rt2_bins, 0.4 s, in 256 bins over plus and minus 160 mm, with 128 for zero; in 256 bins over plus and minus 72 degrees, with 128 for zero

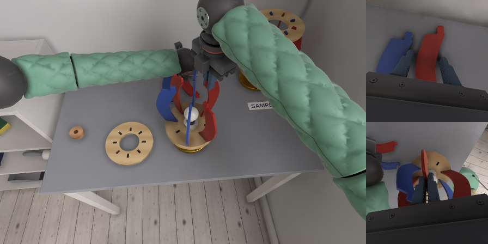R 782 143 257, 1 -1 -100, -34 -94 0, 5. L 957 342 15, 42 28 -86, 56 -83 0, 55. Base. Camera 425 -6 697, 42 28 -86, 55 -84 0

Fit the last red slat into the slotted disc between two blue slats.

0 128 128 127 128 128 128 208 129 128 127 128 128 128 144 128 128 128
